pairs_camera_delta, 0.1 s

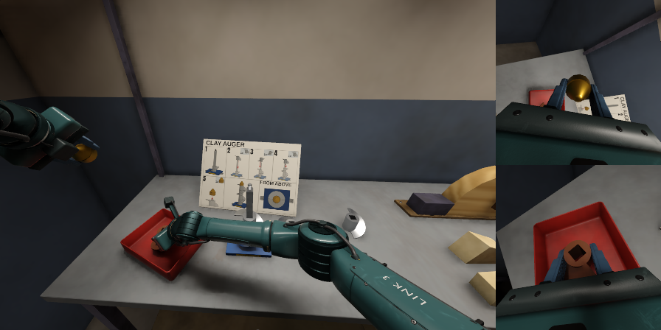R -279 229 555, -66 35 67, 53 -42 74, 43. L -401 -29 403, -22 22 95, 57 -76 31, 40. Base. Camera 1411, 0 -87 -50

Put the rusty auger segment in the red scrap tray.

R: position x=+1 y=+8 z=+3 rotation rx=+0.0 ry=-0.1 rz=+0.1 grip=-13 | L: position x=+1 y=-1 z=-1 rotation rx=+0.1 ry=+0.0 rz=+0.1 grip=-11 | base forward=+0 left=+0 turn_left=+0.0
